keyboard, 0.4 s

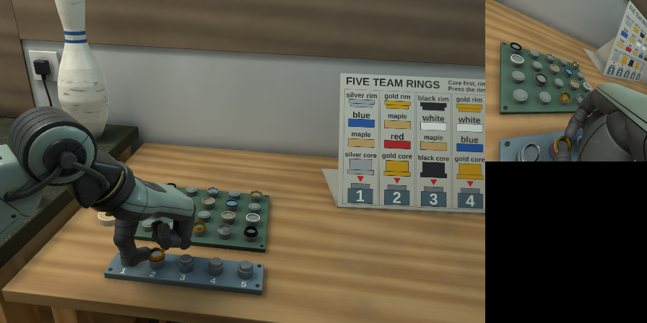R -119 379 449, 0 100 2, 73 -1 68, 9, tips 23 35 130, 24 73 131, 8 53 78, -13 50 69. Camera 414, 2 42 91, 100 -4 0

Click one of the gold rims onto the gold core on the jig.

> z3 thumb 0 -5 1 index -1 6 1 middle 0 0 1 ring 0 0 1
